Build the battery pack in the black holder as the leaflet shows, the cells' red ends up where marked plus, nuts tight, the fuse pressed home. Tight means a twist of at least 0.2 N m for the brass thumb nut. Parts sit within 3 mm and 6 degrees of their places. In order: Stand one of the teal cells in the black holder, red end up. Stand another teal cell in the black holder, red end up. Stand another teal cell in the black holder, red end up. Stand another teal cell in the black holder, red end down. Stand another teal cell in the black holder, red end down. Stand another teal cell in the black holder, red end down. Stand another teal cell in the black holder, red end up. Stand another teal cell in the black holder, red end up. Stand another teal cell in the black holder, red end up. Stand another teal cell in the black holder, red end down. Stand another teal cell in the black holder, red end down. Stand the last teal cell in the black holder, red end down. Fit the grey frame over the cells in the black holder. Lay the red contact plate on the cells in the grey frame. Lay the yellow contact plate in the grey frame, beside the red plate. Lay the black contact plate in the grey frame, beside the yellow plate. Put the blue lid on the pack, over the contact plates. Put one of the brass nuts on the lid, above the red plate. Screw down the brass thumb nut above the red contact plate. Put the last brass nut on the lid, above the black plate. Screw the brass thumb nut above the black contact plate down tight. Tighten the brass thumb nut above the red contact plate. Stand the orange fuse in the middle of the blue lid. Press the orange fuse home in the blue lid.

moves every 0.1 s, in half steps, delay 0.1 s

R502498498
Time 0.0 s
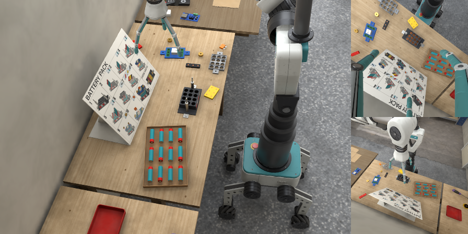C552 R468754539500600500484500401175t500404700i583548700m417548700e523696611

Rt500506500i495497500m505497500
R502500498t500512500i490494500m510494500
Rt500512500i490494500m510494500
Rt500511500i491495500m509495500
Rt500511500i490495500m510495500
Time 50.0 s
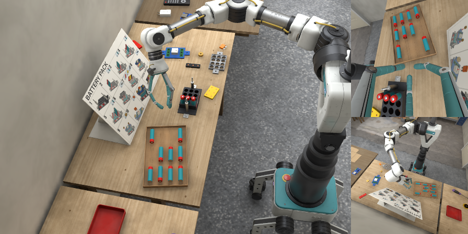C552 R468821516514582444427546550028t500480700i517510700m483510699e547746579

R455512433479406592500e489550483
R455520433483408592500e486554477
R457530435487412591500e486556477
R459534439490418587500
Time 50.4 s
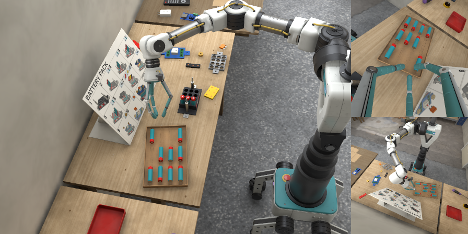C552 R459823505504579439400504499028t500480700i517510700m482510699e545753577

R468532448493432573500
R475526462496450554500
R486516477496470532500
R495508488499486516500
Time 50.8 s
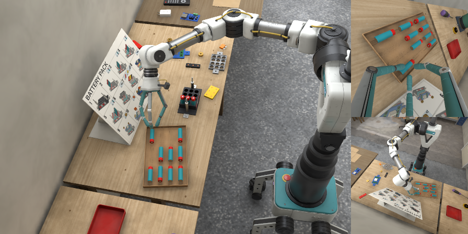C552 R453829497496577436413466464028t500480700i517510700m482510699e544761573

R500500494
hold
hold
R502514500
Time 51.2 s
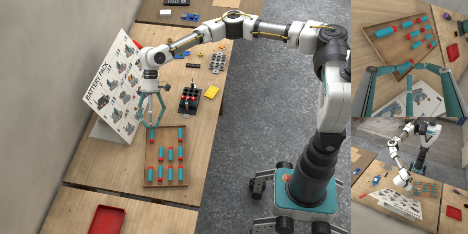C552 R453829496495576435416462461028t500480700i517510700m482510699e543763572

R502528500
R504540498
R502540498
R504536498
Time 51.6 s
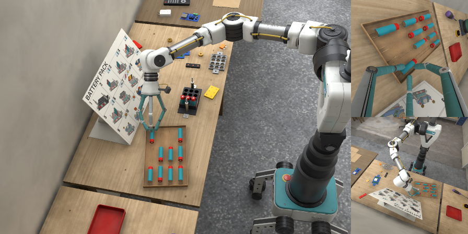C552 R453834496495576435416462461028t500480700i517510700m482510699e543765572

R504532498t500504500i497498500m502499500
R504522498t500506500i496497500m503498501e500508494
R502514498t500506500i495497500m502498501
Rt500501500i499500500m496500501
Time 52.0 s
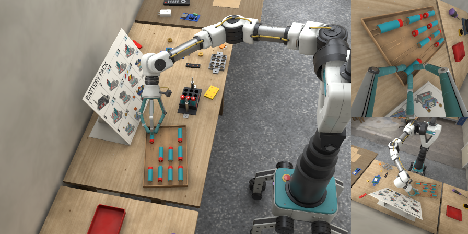C552 R453838496495576435416462461020t500484700i515509700m488509699e543768571

Rt500504498i493496497m502496499
Rt500508497i488493495m507492497
Rt500510496i485491494m510491496
hold
Ri486492496
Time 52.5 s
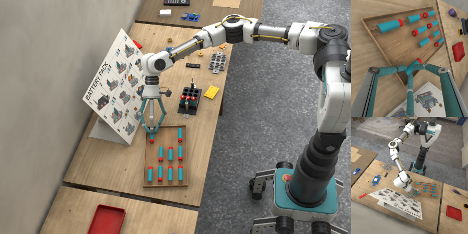C552 R453838496495576435416461462018t500486699i514508699m489509698e543767571

R502508498502500500500
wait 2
R502484498
R502462498
R504434500502498502500
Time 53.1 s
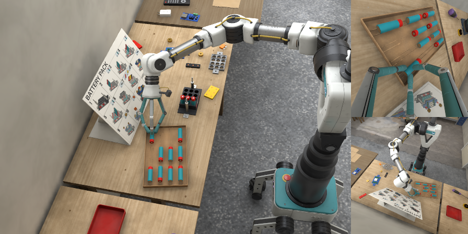C552 R453838496495576435416461462016t500486699i512507699m488509699e543767571

R508414501502496506500t500508498i493497498m510492496
R515396507503492512500t500506498i501501500m508492496e508448529
R519380511505486518500i502502501m508491497
R527372518508478525500
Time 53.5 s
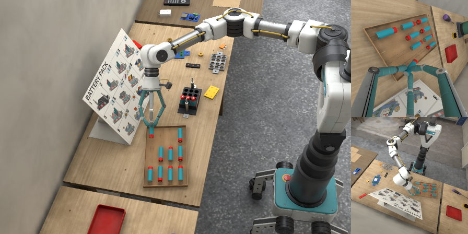C552 R453827497494576436418460460013t500486699i508505698m489510698e544762575

R538372525510468533500i499501500m507490496
R555392538516452549500e551456570
R570416551521436565500e566468585
R583448560528424574500m506490497e581484594
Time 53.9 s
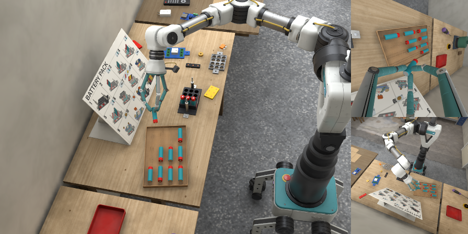C552 R460805502489579440439447441014t500485699i509506698m489509698e550752584

R589474566532418580500e587500594
R591488565536414580500t500507498i500499500m506489496e597506591
R591494565540412577500
R593498565544412575500
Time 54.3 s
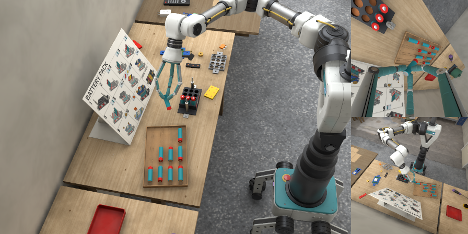C552 R473801514479582447498445416014t500485699i509506698m489509698e564750600

R593502565545412573500i501500500m507490496
R591506568549410571500
R591508566551410568500
R587510562553414564500e614504554
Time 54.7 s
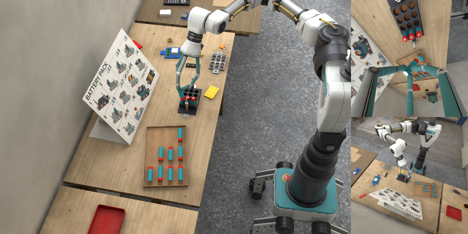C552 R487802526468584456557479420014t500485699i510506698m489509698e581752612

R582514558550422558500t499508498i499500500m508490496
R566512545543436545500i500500501m507490496
R551510532532452532500
R529506518519472519500
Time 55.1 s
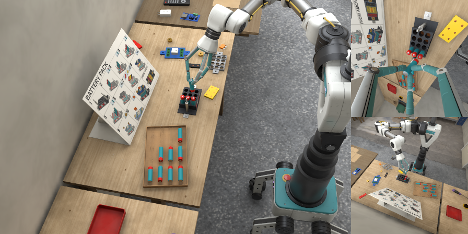C552 R499804536459583463585520451015t500485699i510506699m489509698e598753619

hold
hold
R502498498502498500500
hold
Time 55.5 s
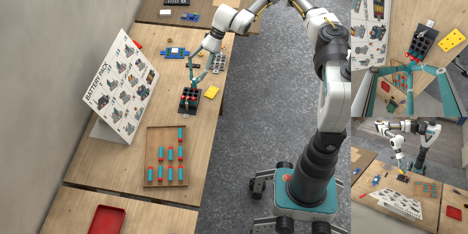C552 R501805538457583464587528460015t500485699i510506699m489509698e603753621

hold
hold
R502518498496500504500
R502542498494500506500
R502564498494500506500
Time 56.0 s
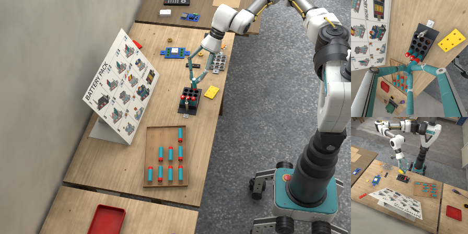C552 R501805538457583464587528460015t500485699i510506699m489509698e603753621

R502572498
R502568496
R502560496
R504538498
